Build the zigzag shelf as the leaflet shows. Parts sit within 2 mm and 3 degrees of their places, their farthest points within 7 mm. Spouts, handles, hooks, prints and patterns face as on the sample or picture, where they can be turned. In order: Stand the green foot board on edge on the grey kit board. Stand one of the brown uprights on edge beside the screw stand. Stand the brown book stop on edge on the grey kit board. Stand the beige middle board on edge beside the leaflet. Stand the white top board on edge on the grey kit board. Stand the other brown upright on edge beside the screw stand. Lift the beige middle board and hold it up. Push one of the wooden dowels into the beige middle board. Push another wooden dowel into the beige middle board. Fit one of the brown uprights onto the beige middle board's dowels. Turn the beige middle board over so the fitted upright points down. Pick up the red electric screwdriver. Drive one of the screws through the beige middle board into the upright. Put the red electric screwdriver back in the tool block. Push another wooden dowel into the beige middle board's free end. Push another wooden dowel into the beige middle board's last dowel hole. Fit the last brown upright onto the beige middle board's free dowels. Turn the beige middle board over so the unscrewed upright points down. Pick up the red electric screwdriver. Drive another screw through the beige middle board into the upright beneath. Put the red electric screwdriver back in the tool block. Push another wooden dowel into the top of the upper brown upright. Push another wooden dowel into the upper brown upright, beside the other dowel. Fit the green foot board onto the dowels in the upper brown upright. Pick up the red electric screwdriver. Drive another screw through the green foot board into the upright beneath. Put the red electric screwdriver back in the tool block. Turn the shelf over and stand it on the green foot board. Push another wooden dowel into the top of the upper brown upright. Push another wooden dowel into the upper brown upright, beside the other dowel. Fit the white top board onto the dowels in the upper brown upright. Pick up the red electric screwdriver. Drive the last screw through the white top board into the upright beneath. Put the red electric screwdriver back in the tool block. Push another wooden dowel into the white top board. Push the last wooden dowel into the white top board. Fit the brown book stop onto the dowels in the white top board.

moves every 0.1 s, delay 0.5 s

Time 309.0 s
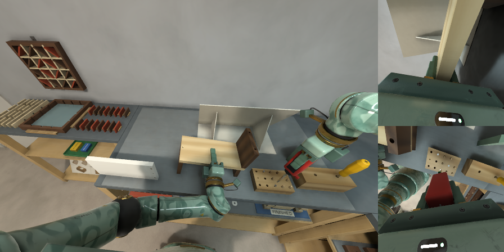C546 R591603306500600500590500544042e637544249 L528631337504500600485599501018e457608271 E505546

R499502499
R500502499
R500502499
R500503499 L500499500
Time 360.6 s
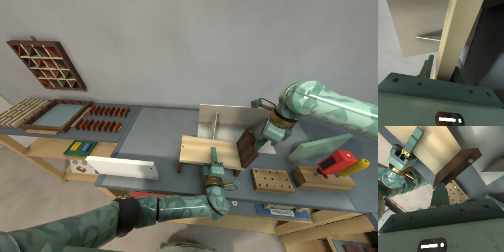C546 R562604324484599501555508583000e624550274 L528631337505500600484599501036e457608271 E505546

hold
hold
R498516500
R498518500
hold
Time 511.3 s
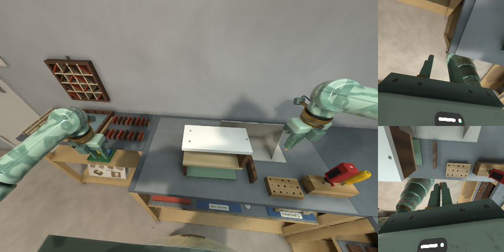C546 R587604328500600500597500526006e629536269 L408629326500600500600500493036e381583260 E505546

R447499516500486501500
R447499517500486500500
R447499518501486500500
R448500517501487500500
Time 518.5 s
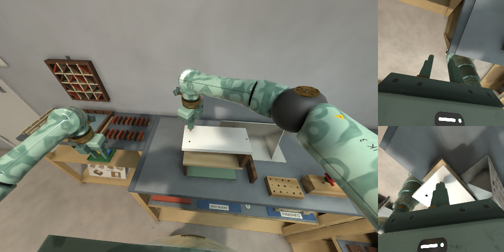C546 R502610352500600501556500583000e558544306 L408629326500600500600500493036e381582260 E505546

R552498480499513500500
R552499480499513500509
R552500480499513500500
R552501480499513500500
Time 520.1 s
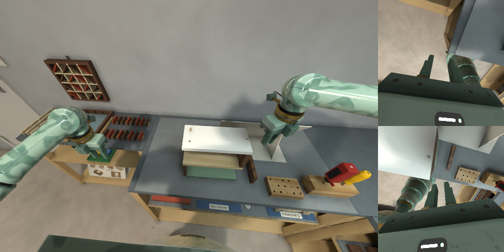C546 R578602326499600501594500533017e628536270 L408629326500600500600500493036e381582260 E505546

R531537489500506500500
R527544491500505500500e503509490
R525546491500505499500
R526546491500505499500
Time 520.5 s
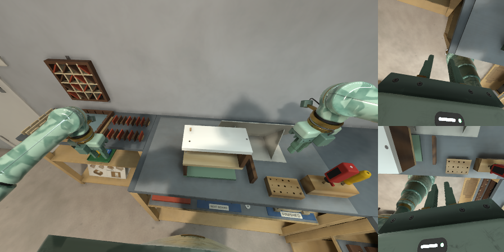C546 R598605319500600500599500516017e636539255 L408629326500600500600500493036e381582260 E505546

R526547491500505500500
R526547491501505500500
R526546491501505500500
R526545492501505500500
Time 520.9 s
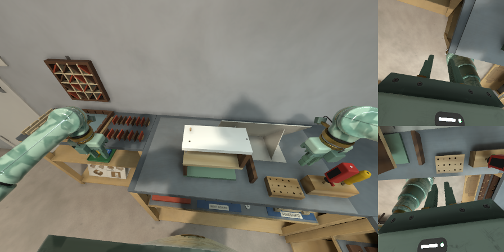C546 R611622314499600500600501507017e637543250 L408629326500600500600500493036e381582260 E505546

R524542493501504499500
R521537493500504499500
R515527495500503500500
R509518498501502500500
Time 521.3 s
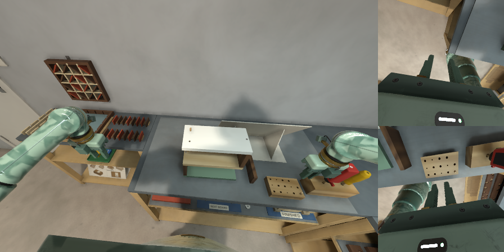C546 R622642310500600500600500500017e637549250 L408629326500600500600500493036e381583260 E505546

R505508499
hold
hold
hold
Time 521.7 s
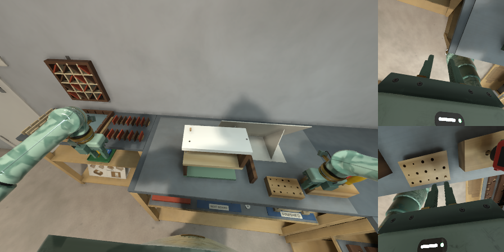C546 R632659307500600500600500494017e635556253 L408629326500600500600500493036e381582260 E505546

hold
hold
hold
R500507499e498501506
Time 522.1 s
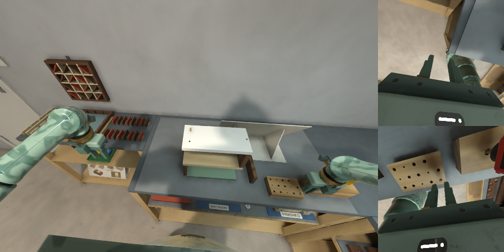C546 R634663307500600501600500493017e634557254 L408629326500600500600500493036e381583260 E505546

R500514499
R499519500499501500500
R500520499
R500516499
R500510499
R500505500
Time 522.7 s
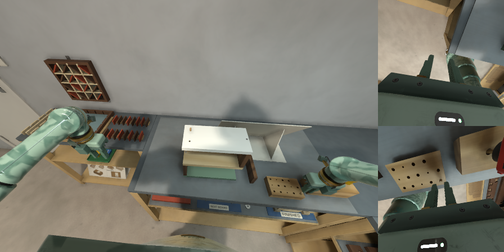C546 R634665306500600501600500493017e634557256 L408629326500600500600500493036e381582260 E505546

hold
hold
R500499499500500500483
hold
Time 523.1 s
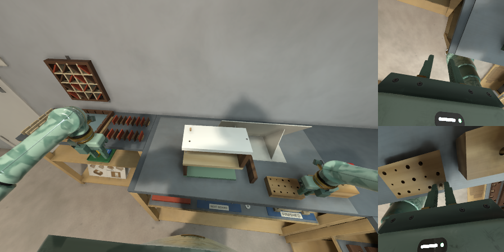C546 R634672306500600500600500492017e631562258 L408629326500600500600500493036e381582260 E505546

hold
hold
hold
hold
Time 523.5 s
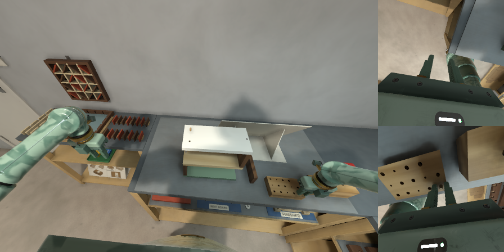C546 R633673306500600500600500492007e631562259 L408629326500600500600500493036e381582260 E505546

R500496500
R500491500
R498484500
R496477500500499500500
R491468501500498500500
R485462502500497500500
R479457504500496500500
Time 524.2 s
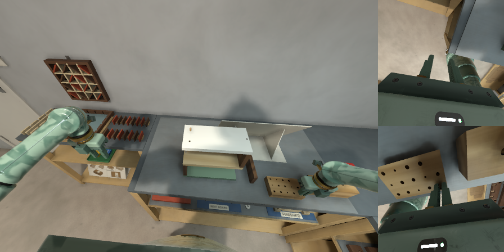C546 R633670306500600500600500492006e632561258 L408629326500600500600500493036e381582260 E505546

R475454506500496501500
R473452506499495501500
R472452506499495500500
R472452506499495500500e502484498
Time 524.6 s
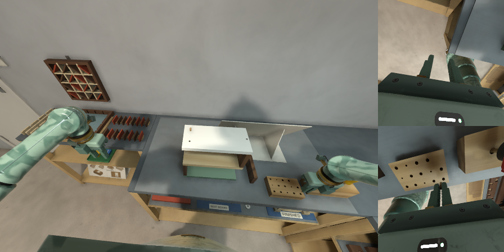C546 R630658307500600500600500495006e635554253 L408629326500600500600500493036e380582260 E505546

R472452506499495501500
R472452506499495501500
R472453506500495500500
R470456507500494500500
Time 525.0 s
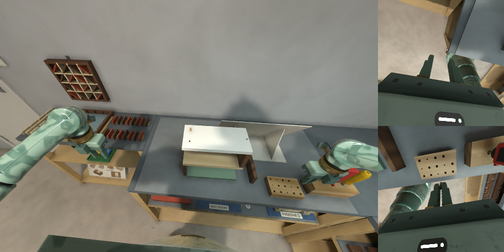C546 R619638310500600501600500502006e638547248 L408629326500600500600500493036e381582260 E505546

R467460508499493500500
R463470509499491500500
R458480511500490500500
R452489513500488501500e484490537
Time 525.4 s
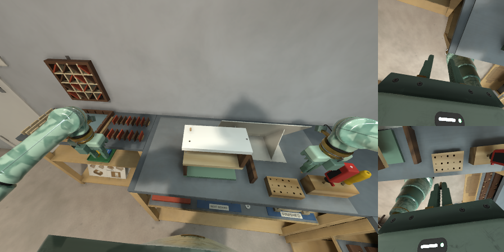C546 R606616313500600501600500509006e638542249 L408629326500600500600500493036e381582260 E505546

R449496514500486500500
R447499514500486500500
R446500513500486501500
R447499514500486501500
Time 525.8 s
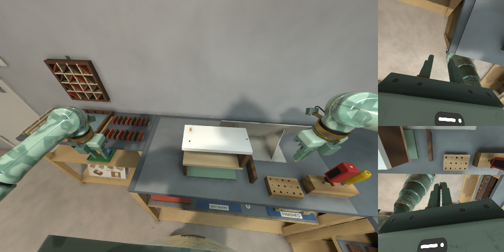C546 R592605316500600500598499520006e635538258 L408629326500600500600500493036e381582260 E505546

R447499514501485500500
R447499514501486500500
R447499514501486500500
R448499514500486500500
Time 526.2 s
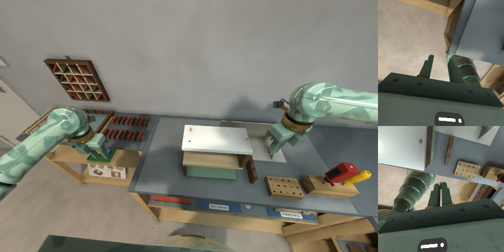C546 R570604322500600500592500540006e625535275 L408629326500600500600500493036e381582260 E505546

R447500514500486500500
R447501514501488501500
R447501515501489501500
R448501515501490501500
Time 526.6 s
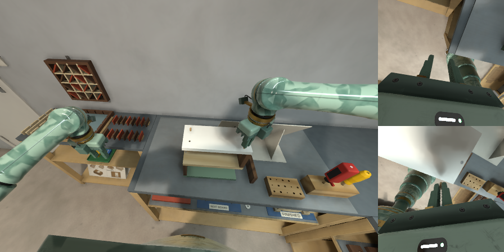C546 R544604328501600500580499560006e609534291 L408629326500600500600500493036e381582260 E505546

R448501514501490500500
R451502513501491500500
R457501512501492500500
R469501509501495501500
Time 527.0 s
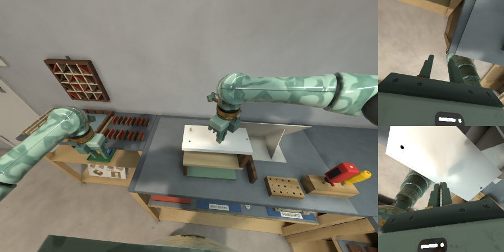C546 R524604333500600500569500572006e589536301 L408629326500600500600500493036e381582260 E505546

R481501506501497501500
R492500504
hold
hold
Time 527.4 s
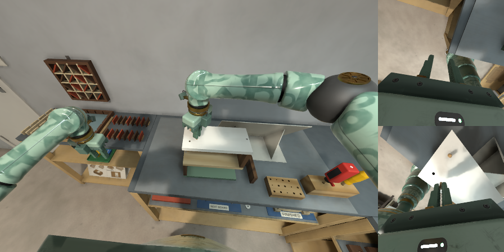C546 R501605338500600500558500582006e568539306 L408629326500600500600500493036e381582260 E505546

hold
hold
hold
hold
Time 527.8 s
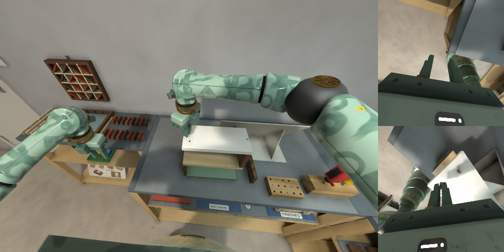C546 R498605339500600501556500583006e562540306 L408629326500600500600500493036e381582260 E505546

R503502497500499500500
R506504495
R507506494
R507507494
R504508496
R501508498
R500507499
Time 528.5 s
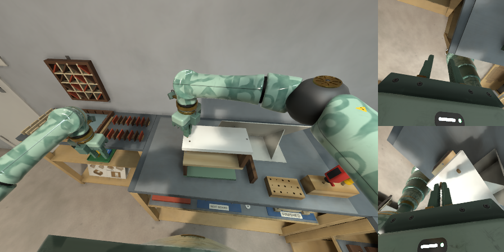C546 R499607338500600501556499583006e564540306 L408629326500600500600500493036e381582260 E505546

R500506500
hold
hold
hold
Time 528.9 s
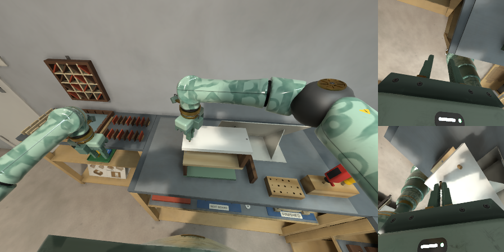C546 R501610337500600501556500583006e566542306 L408629326500600500600500493036e381582260 E505546

R501502499500500500511
hold
R500501500
hold
R500497499
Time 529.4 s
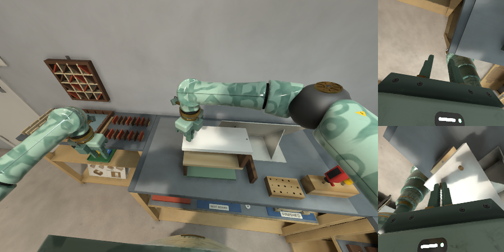C546 R500611337499600501556500583006e566543306 L408629326500600500600500493036e381582260 E505546

R500489499
R500483500
R500487500
hold
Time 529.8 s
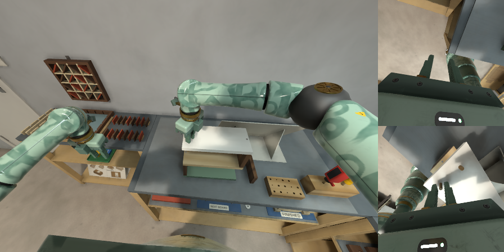C546 R501611337499600501556500583017e566543306 L408629326500600500600500493036e381582260 E505546

hold
R500500500500500500483
hold
hold
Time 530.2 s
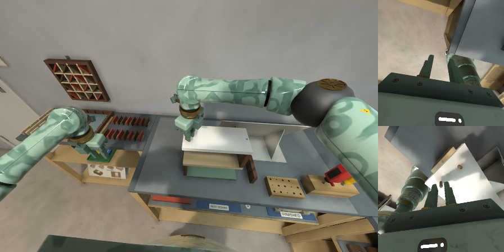C546 R500607337499600501556500583017e566540306 L408629326500600500600500493036e381582260 E505546

hold
hold
R501502499
R501505499
